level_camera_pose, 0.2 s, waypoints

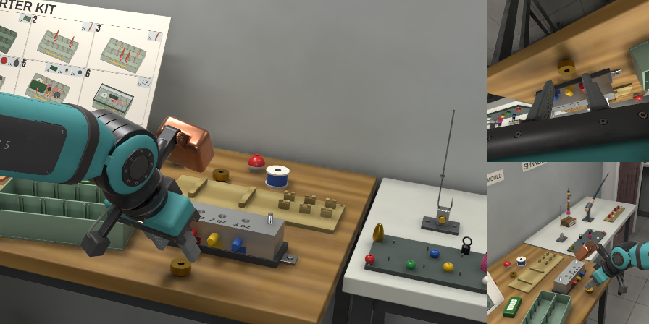R -61 530 956, 31 81 50, -85 0 53, 43. Camera 581, 2 39 92, 100 -6 0
R485633489531581550415500553043

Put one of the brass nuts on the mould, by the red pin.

hold
